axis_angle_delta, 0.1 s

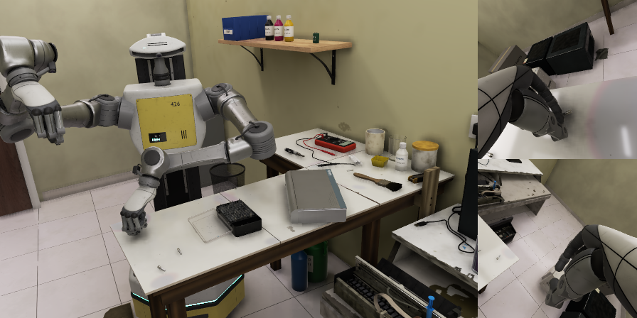R 723 -261 372, 0 0 -100, 83 56 0, 5, tips 17 35 123, 18 66 124, 7 47 80, -11 43 72. L 568 -130 9, 0 0 -100, -76 65 0, 0, tips 19 -45 122, 20 -59 124, 7 -47 71, -11 -45 63. Base. Camera 1689 17 649, -92 15 -36, 19 98 -6

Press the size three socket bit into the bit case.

right position: 0.0 0.0 0.0; gripper: 0.5; thumb: 0.0 0.0 0.0; index: 0.0 0.0 0.0; middle: 0.0 0.0 0.0; ring: -0.1 0.0 0.0
left position: -0.1 0.0 1.2; gripper: 0.0; thumb: 0.0 -0.5 -0.1; index: 0.1 0.4 -0.2; middle: 0.0 0.0 -0.2; ring: 0.0 0.0 0.0
base: 0.0 0.0 0.0
